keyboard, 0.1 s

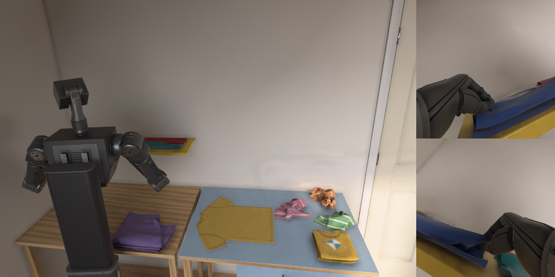R -548 701 1797, -26 62 74, 12 -74 66, 0, tips 9 35 105, 15 41 105, 3 40 106, -11 38 102, -24 40 92. L -786 703 1836, 68 54 50, -11 74 -66, 0, tips 13 -34 106, 20 -41 105, 6 -40 106, -8 -36 47, -18 -35 43. Base. Camera 1906, -2 36 93, 100 5 0

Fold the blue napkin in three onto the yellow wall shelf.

-
